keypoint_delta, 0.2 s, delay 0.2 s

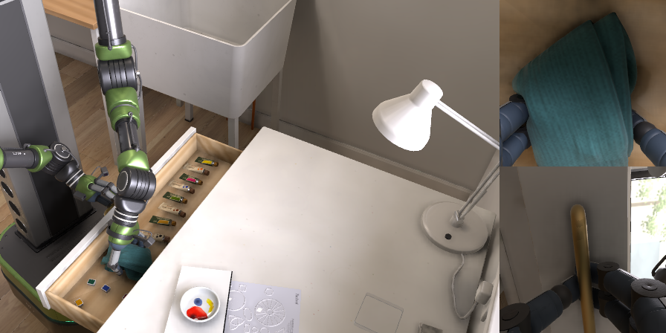R -314 1157 1016, 88 -4 -47, -4 -100 2, 0, tips 0 -3 144, 12 2 145, -12 2 146. L -263 1171 829, 0 100 0, -46 0 -89, 54, tips 0 40 147, 12 -31 148, -12 -33 148. Base. Camera 1191, 3 70 71, 100 -5 0

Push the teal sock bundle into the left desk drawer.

R497501501499501500499501500t500514493i500485492m500481489 L500500500487501476512501525t500510499i500482499m500483498 B500500500
